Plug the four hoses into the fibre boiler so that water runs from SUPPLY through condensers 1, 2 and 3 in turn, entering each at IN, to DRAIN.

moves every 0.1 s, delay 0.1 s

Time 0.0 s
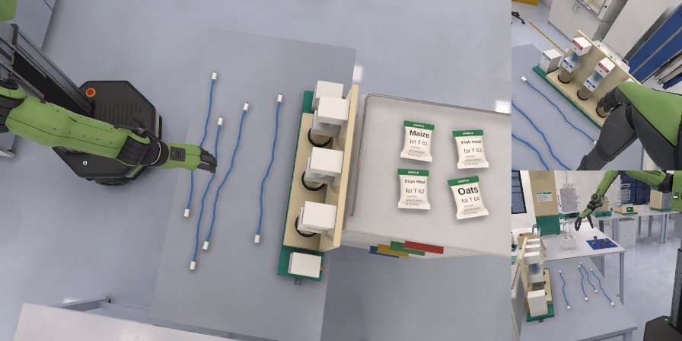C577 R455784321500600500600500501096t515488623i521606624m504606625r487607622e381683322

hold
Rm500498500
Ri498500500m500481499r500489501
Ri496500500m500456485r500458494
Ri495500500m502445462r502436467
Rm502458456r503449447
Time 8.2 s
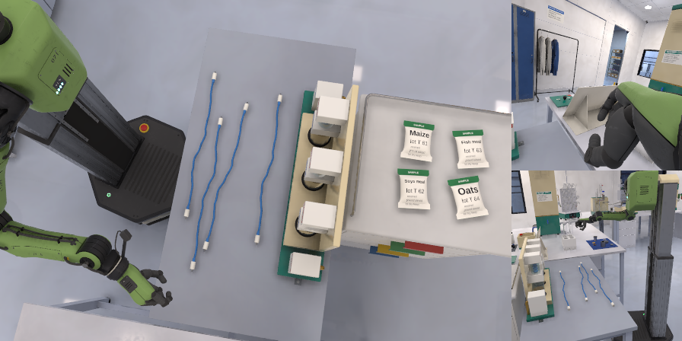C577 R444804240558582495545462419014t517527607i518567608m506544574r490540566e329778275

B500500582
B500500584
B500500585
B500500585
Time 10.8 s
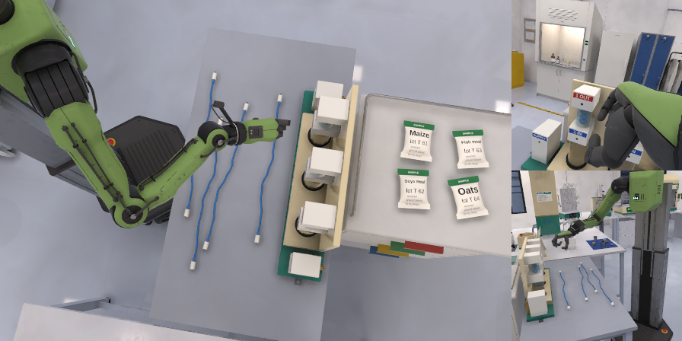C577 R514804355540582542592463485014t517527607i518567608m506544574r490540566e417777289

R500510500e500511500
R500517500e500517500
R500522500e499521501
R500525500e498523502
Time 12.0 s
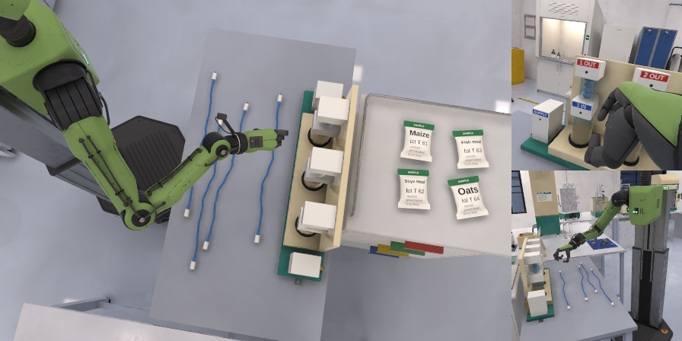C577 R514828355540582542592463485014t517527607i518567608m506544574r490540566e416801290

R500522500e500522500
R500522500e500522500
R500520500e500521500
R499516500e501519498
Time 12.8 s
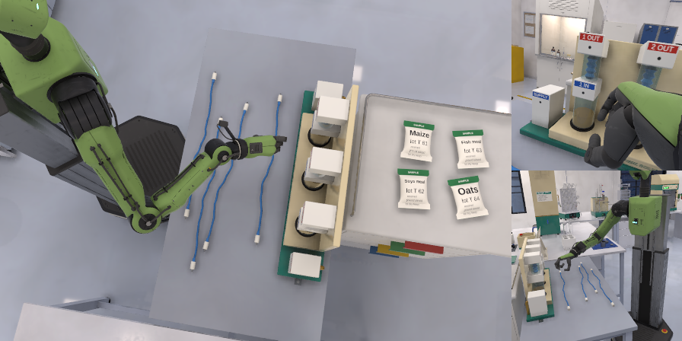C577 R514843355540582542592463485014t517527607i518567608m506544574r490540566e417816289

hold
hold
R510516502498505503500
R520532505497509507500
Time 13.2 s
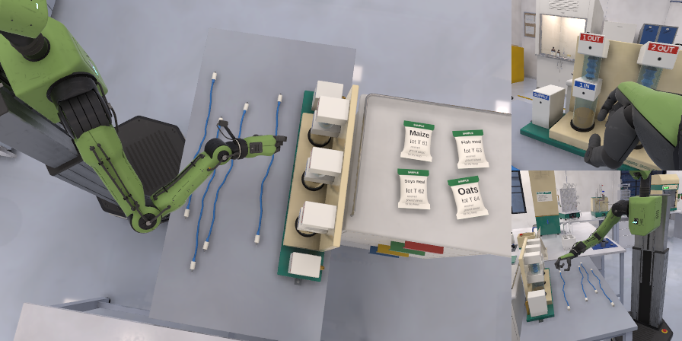C577 R514843355540582542592463485014t517527607i518567608m506544574r490540566e417816289

R520537515497509510500
R514534522498506511500
R508529527498503511500
R504525530499501511500
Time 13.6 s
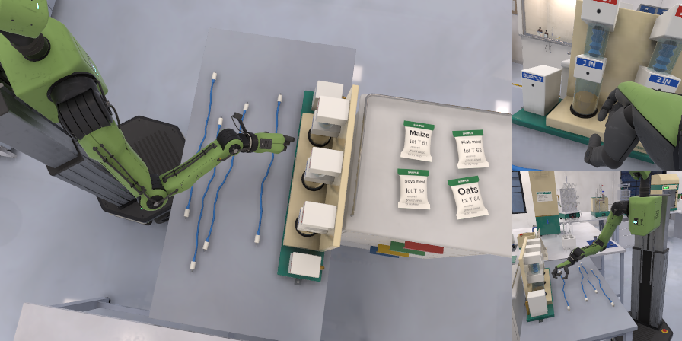C577 R521857361533588534593474476014t517527607i518567608m506544574r490540566e419828309

R501521533499499510500
R499518535500498509500
R498514536500497508500
R496512535500496508500
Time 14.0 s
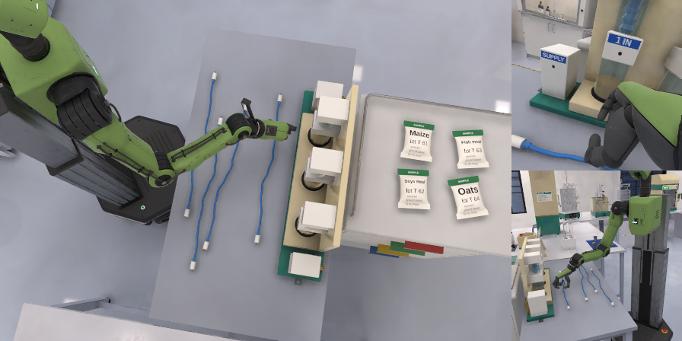C577 R521867374520592533596488477014t517527607i518567608m506544574r490540566e423832328

R495510535500496507500
R494507533500495506500
R496503521500497504500
hold
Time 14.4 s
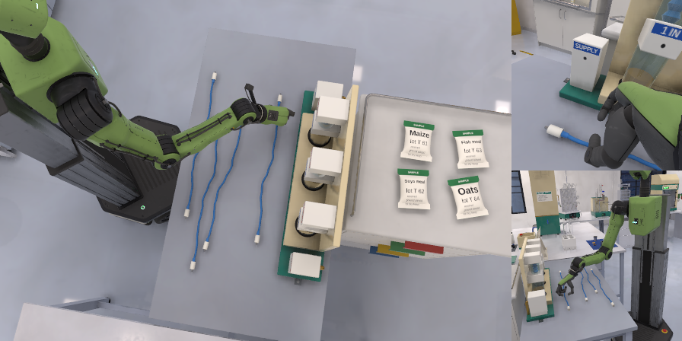C577 R519871389507594534599498483014t517527607i518567608m506544574r490540566e426832341

hold
hold
R503509510503500499500t500497500i499503500
R505516521506500499500
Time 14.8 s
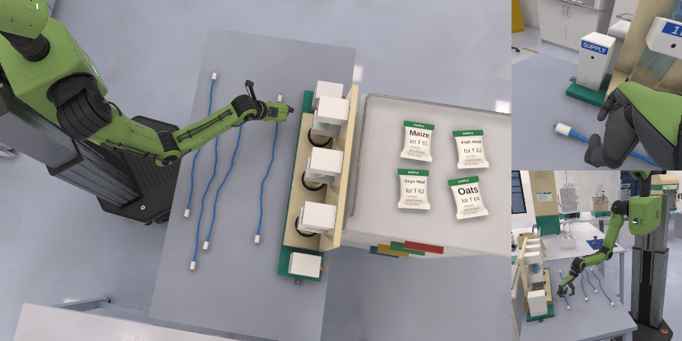C577 R519872391506594534599500484014t517527607i518567608m506544574r490540566e426832343

R505518524507501499500
R504515521506501499500
R502514516505500499500
R501513512504500499500
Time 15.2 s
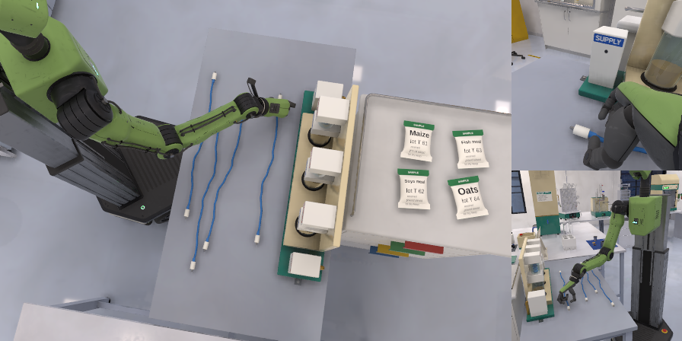C577 R521879400507590543599500483018t517524607i517570608m506544574r490540566e427831349

R500512507
R500510504502500500500
R500505502
hold
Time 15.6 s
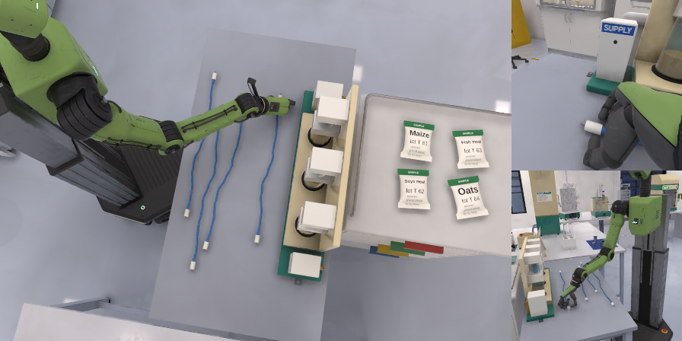C577 R521884404508588546599500483018t517524607i517570608m506544574r490540566e428831352

R500501500500500500500
R500501500
hold
hold
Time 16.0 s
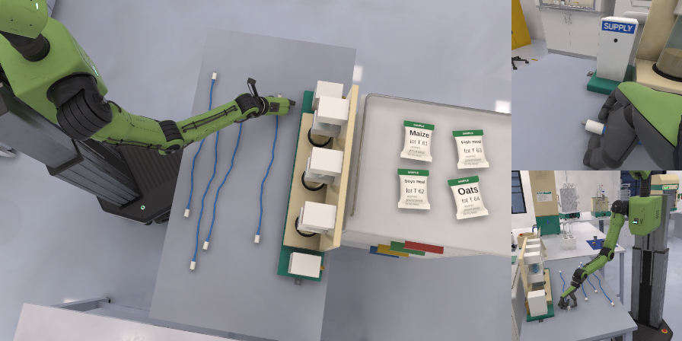C577 R521884404508588547599500483018t517524607i517570608m506544574r490540566e428830352

R500502500m500500501
R500504500
hold
hold
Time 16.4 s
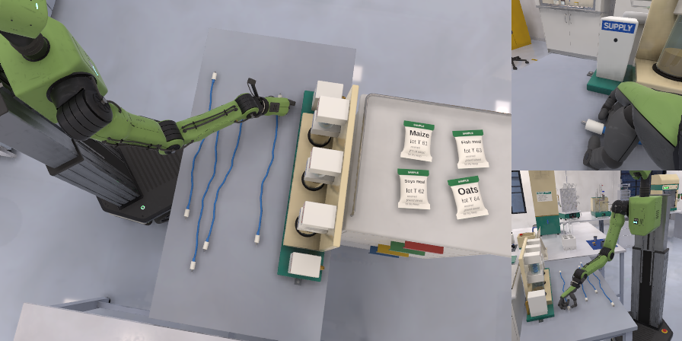C577 R521884404508588547599500483018t517524607i517570608m506544573r490540566e428830352

Rm500500502
hold
hold
hold
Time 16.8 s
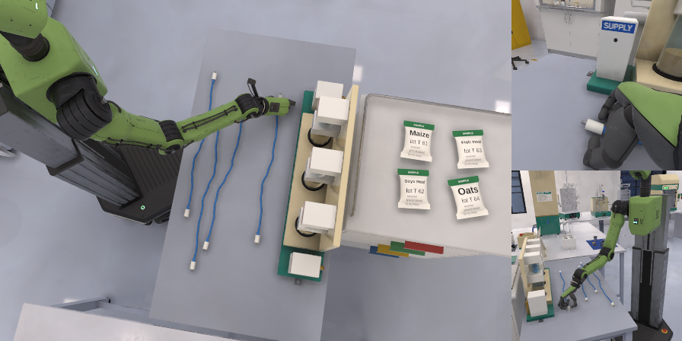C577 R521884404508588547599500483018t517524606i517570608m506543574r490540566e428830352

R501502501t500504500i501496500
Rt500505500i501495500m500500501
hold
Rt500503500i500495500
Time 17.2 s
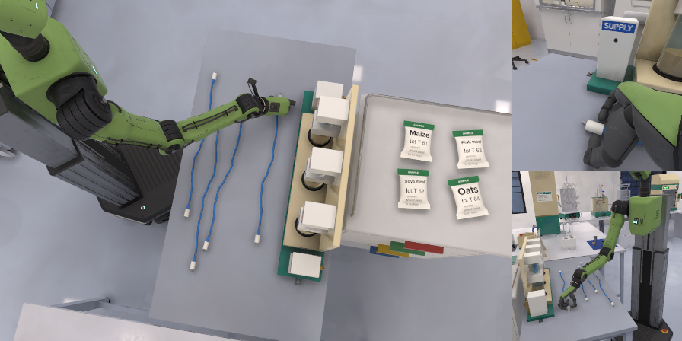C577 R521884404508588547599500483014t517526607i518567608m506543574r490540566e428830352

Ri500495500
Rt500502500i500495500
Rt500503500i501495500
Rt500499500i501495500
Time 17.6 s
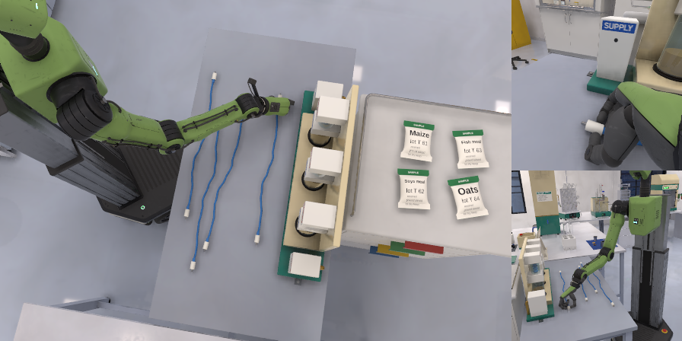C577 R521884404508588547599500483009t518529607i518561608m506543574r490540566e428830352

Ri501495500
Ri500497500
Rt501508497i501495496m500500499r500500499
R499502500t501515494i502489493m500500497r500500497
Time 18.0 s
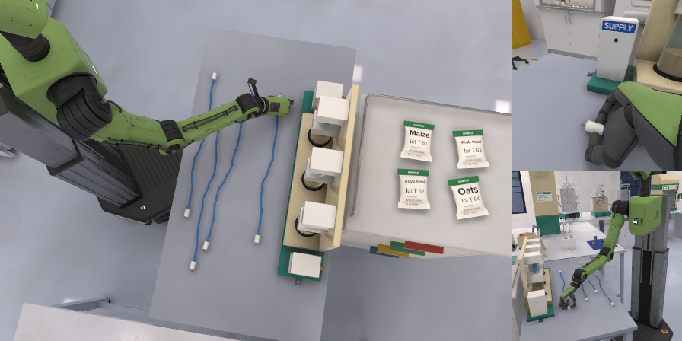C577 R522884404508588547599500483007t518528606i519557608m506543574r490540566e428830352

Rt502520490i503485489
Rt501518491m500500497r500500497
Rt501518491i503483490m500500497r500500497
Rm500500497
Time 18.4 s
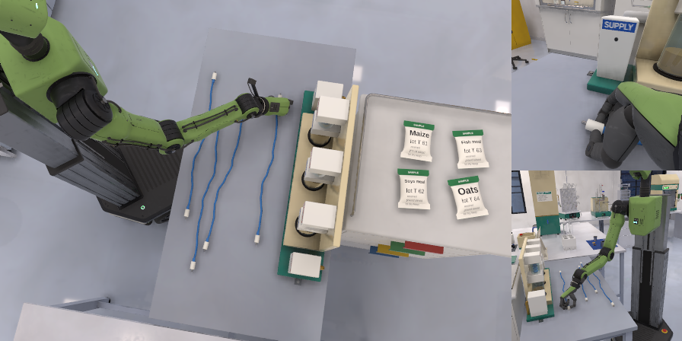C577 R521884404508588547599500483003t518533606i519557607m506544570r490540563e428830352

Rm500500497r500500497
hold
Rm500500497r500501497
R500500500t502519488i504480486m500500497r500501497
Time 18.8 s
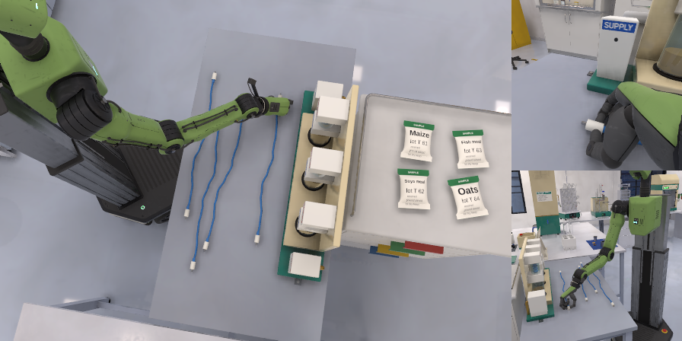C577 R521884404508588547599500483002t518533606i519557608m506544567r490540559e428830352

R501493500500501500500t502521487i504479485
R502484501501502501500t502520488i504480486m500501498r500501498
R502478502504506503500t501515492i503483490m500501498
R502476502507510506500t501511495i502487493m500501498r500501498
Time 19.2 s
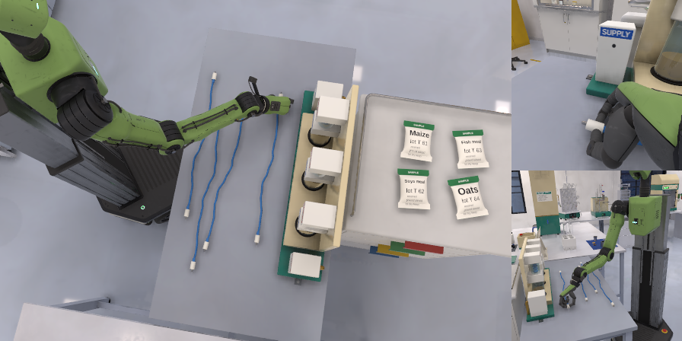C577 R522880405508588548598502481002t518534606i519557608m506544563r490542556e428830352

R502480503509512508500t501509495i502488493r500501499
R502484503509513508500
R502489503509514509500
R502491502509514509500
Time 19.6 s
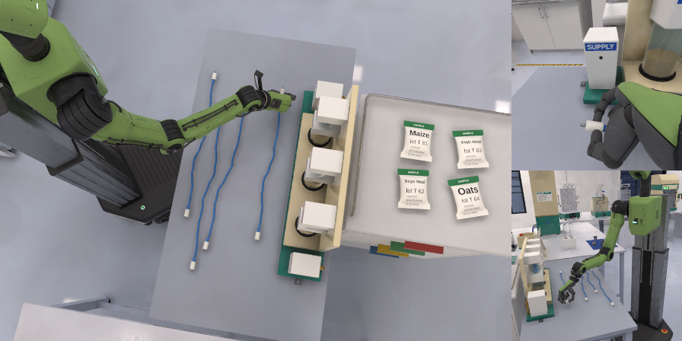C577 R522872406508582557592516464003t517533607i523557609m506545562r490543555e429830352

R502492502509514508500
R503493502509514508500
R503493502508514508500
R502494501508514508500t503509495m500500501
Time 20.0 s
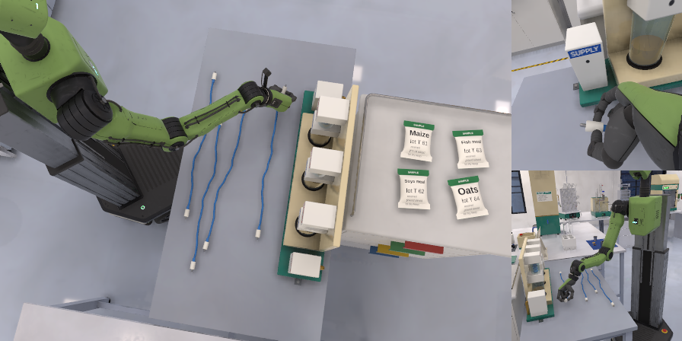C577 R524868407512575566579533449003t517533607i523557609m506545562r490543555e431829354

R502494501508515508500
R502494501508515508500
R502494500507515508500
R502494499507515508500
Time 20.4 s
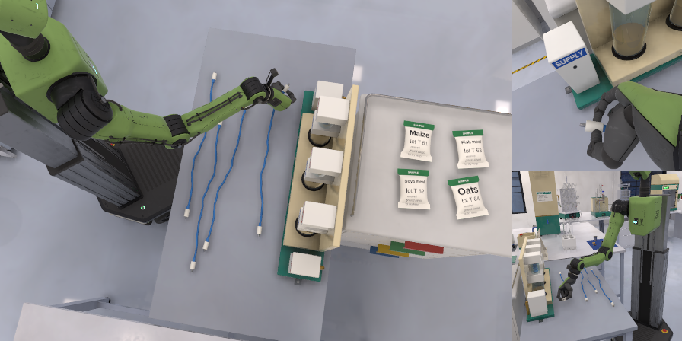C577 R525866408518568571562548438003t517533607i523557609m506545563r490543555e433827355

R502493499507515507500
R502493499507515507500t504509495
R502494499506516507500
R502495499506516507500
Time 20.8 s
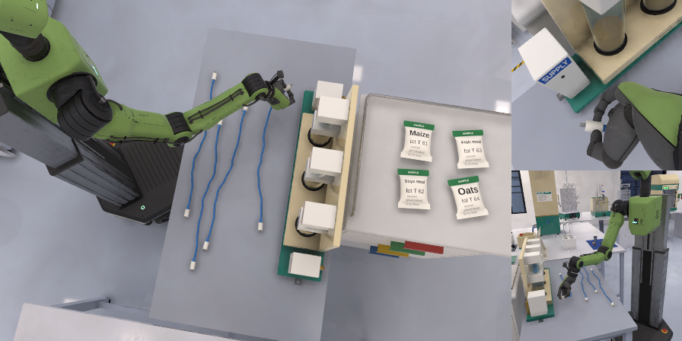C577 R526863407528563572541560432003t518533607i523557609m506545563r490543555e435826357

R503495499506516507500
R504494498506516507500
R505494498505516507500
R506495497505517507500
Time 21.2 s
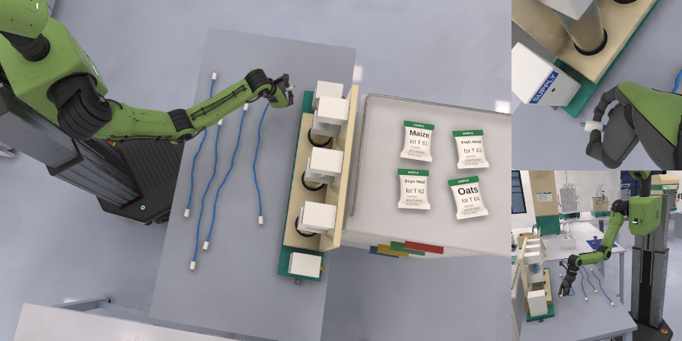C577 R528860406539560570517570430003t518533607i523557609m506545563r490543555e438824359

R510496497504517507500
R515496497503516506500t504510495i499487491
R521497497502512505500t504511494i499486490
R524499498500508503500t503510495i500488492
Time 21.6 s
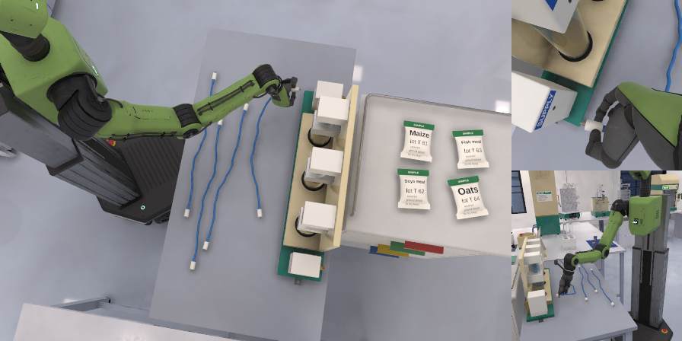C577 R533859405549560563494574433003t520533607i518557608m506545563r490543555e443820361

R516500498
R505500499t501513493i503486491
R500499499i503486492
Rt500509496i502489494m500500499
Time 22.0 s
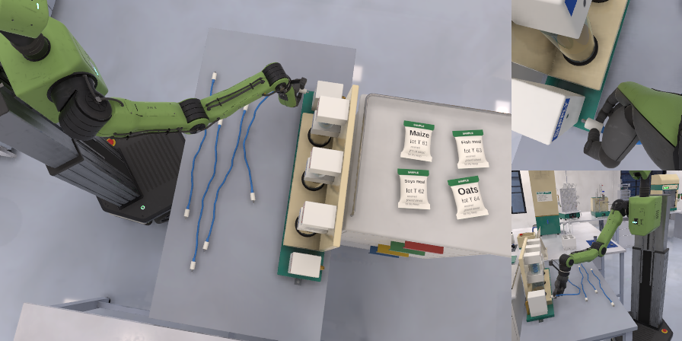C577 R539859405551561560489574434003t521533606i519557608m506545563r490543555e450814363

hold
hold
hold
hold
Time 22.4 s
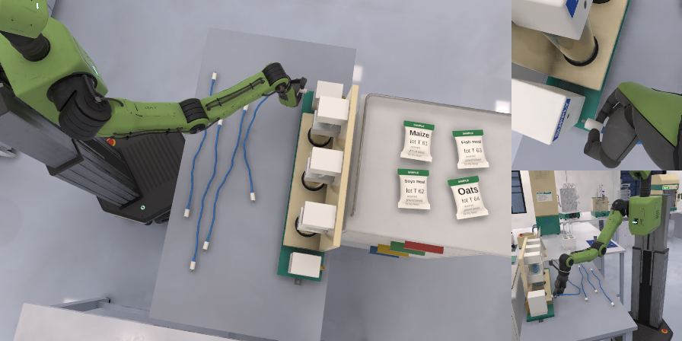C577 R539858404551561560490574434004t521533607i518557608m506545562r490543555e450814363

hold
hold
hold
hold
hold
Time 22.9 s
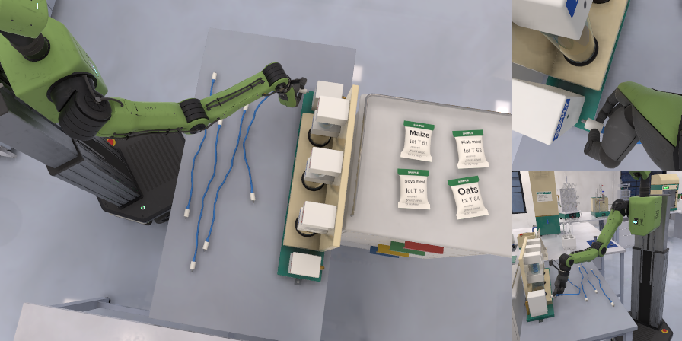C577 R539858404551561560490574434004t521533607i518557608m506545562r490543555e450814363

hold
Rt499510495i502488493m500500501
hold
hold
hold
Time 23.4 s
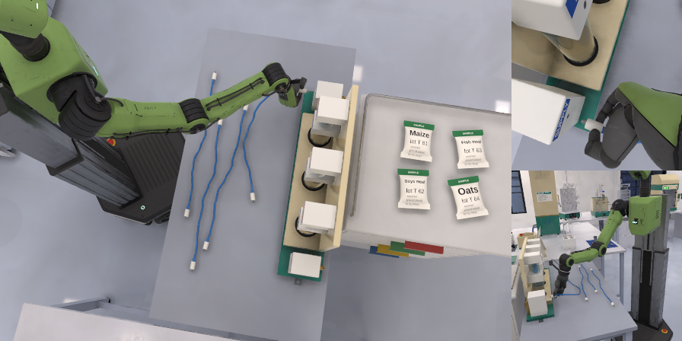C577 R539858404551561560490574434004t520533607i518557608m506545563r490543555e450814363

hold
hold
hold
hold
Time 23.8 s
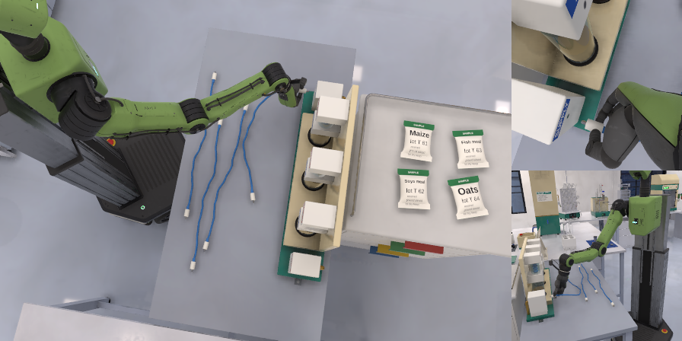C577 R539858404551561560490574434004t519533607i518557608m506545563r490543555e450814363

hold
hold
hold
hold
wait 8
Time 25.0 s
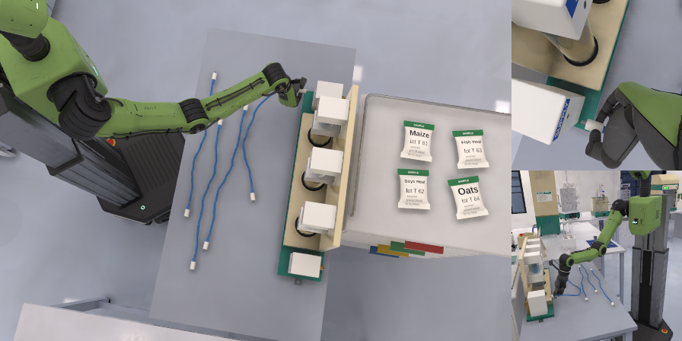C577 R539858404551561560490574434003t519533607i518558608m506545563r490543555e450814363

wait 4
Rt500509496i503488492
hold
hold
hold
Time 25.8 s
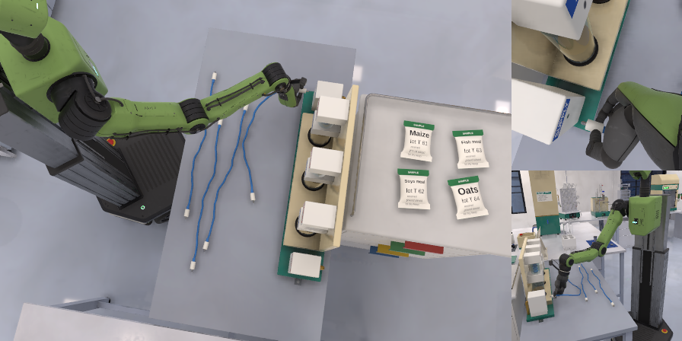C577 R539858404551561560490574434004t518533607i518557608m506545563r490543555e450814363

hold
R500500500
R505500499501501499500
R510500498501502498500
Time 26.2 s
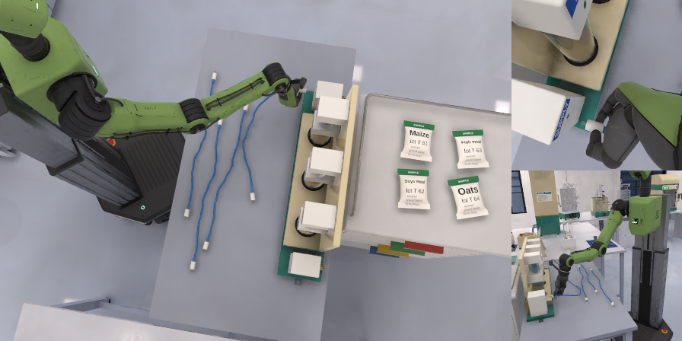C577 R539858404551561560490574434004t518533607i518557608m506545563r490543555e450814363

R511499498501502498500
R510500498
R509500498500501499500
R507499498
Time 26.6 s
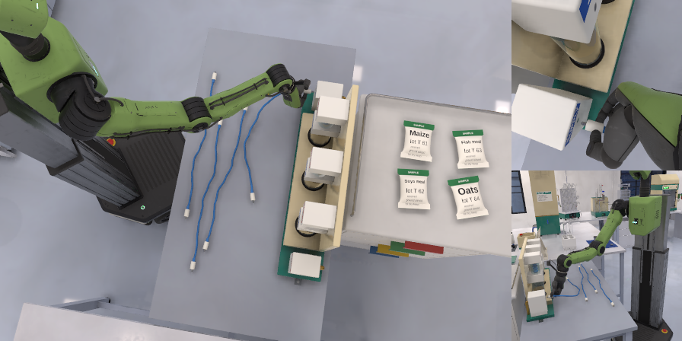C577 R544858404554559560490575435004t518533607i519557608m506545563r490543555e452812363

R506500498
R506500499
Rt502511494i503487492
R504499500500500500500t502513493i503485491
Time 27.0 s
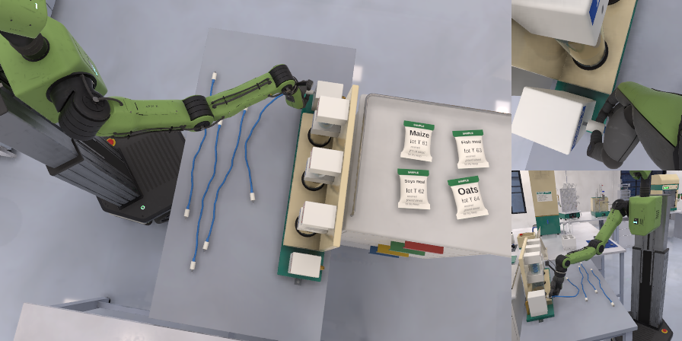C577 R546859403554559559490575434004t517533607i518557608m506545563r490543555e454809364

R503499500t503515491i504483489
Rt503517490i504481487
Rt504519489i505480486
Rt504521488i505478484
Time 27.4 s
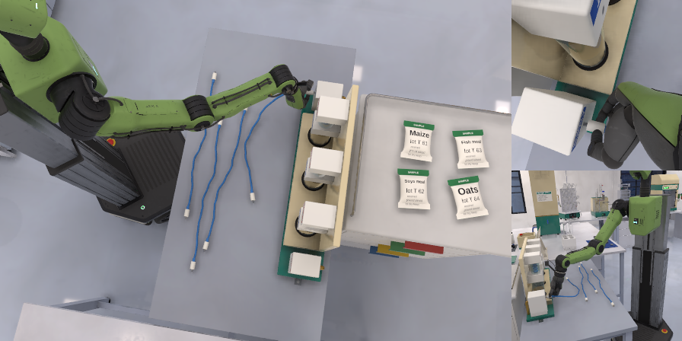C577 R546859403554560559489575434003t516533606i519557607m506545563r490543555e454809364

R503498501500500501500
R504497502499502504500
R505497502499504507500
R507497502499503505500
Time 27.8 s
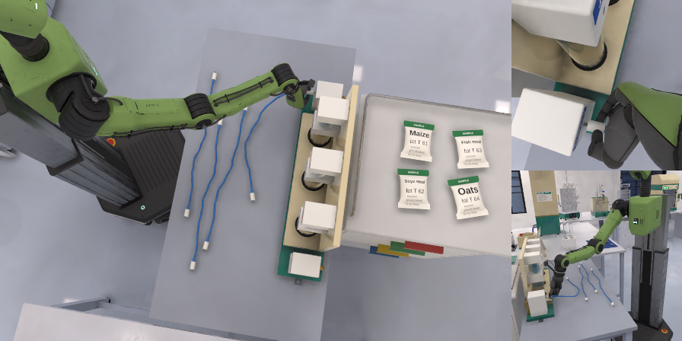C577 R546858403553562558485574434003t516534606i519557607m506545563r490543555e456807365

R508497501
R507497500500500500500
hold
hold
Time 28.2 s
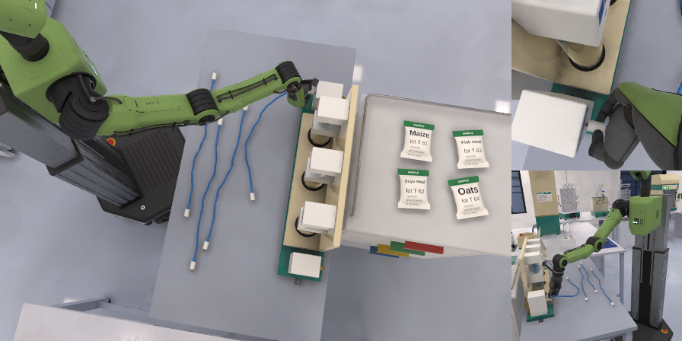C577 R547858403552565556481573434002t515534606i519557607m506545563r490543555e459803366

hold
hold
R507497502500502502500
R508497502500504504500
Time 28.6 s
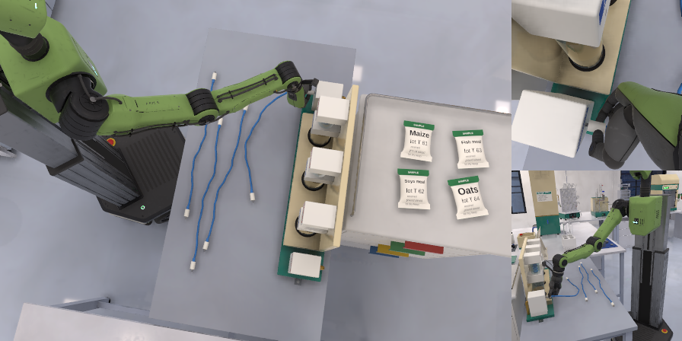C577 R547859403552565556480572434002t515534606i519557607m506545563r490543555e459803366

R510496502
R511497501
Rt506521487i505478485
R508497500
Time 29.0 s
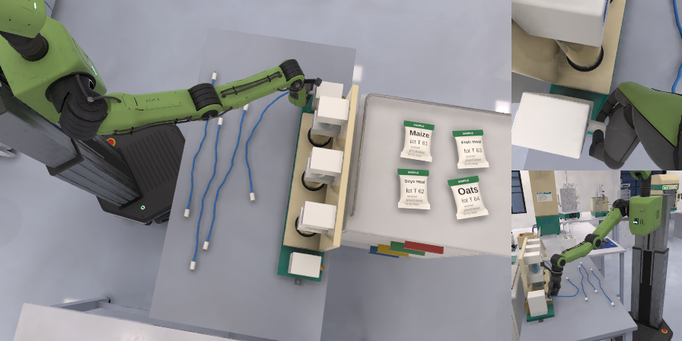C577 R548858403551567554475572435002t515534605i519558607m506545563r490543555e462798368

hold
hold
R504498501
R501499501
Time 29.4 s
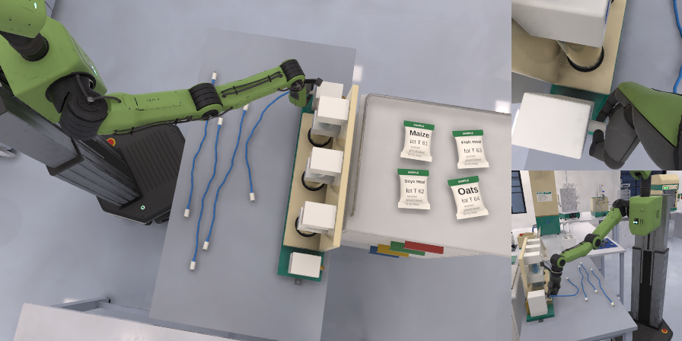C577 R548858403551567554475572435002t515535606i518558607m506545563r490543555e462797368

R499500501
R496500501
hold
Rt503517489i504481488m500500499
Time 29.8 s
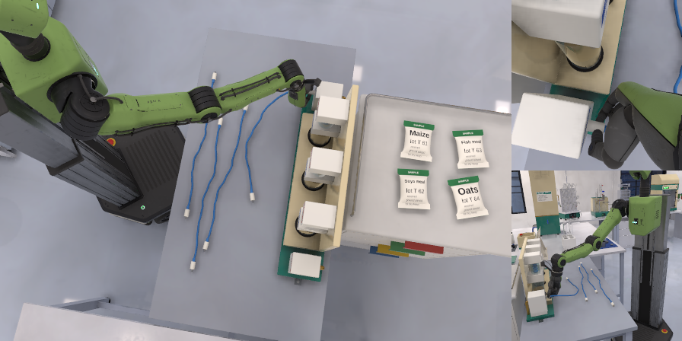C577 R547858403552566554476572435002t516534606i518557608m506545563r490543555e460800367

hold
Rt503519488i504480487
Rt502516491i503483490
R497500502t501506497i501494497
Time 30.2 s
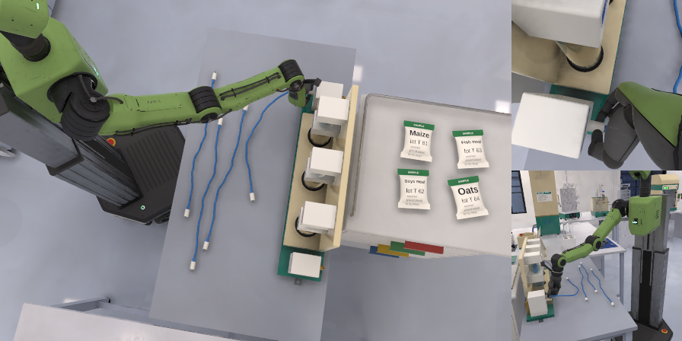C577 R547858403551566554476572435002t516534606i519558608m506545562r490543555e460801367

Rt500499500i499500500
Rt500498500i499501500
Rt500496500i500502499
Rt500495501i500503499
